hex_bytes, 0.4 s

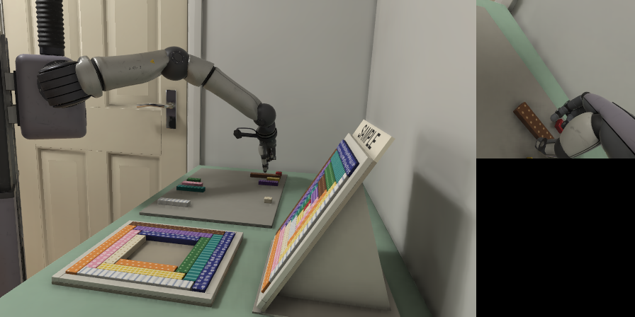R 100 259 1195, 8 100 -2, 19 1 98, 19, tips 13 17 104, 13 61 106, 5 36 62, -8 34 55. Base. Camera 302, 1 19 98, 100 -3 0

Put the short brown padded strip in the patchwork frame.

81B8188A7800800800C4E800800800800800800800800800800800800800800800
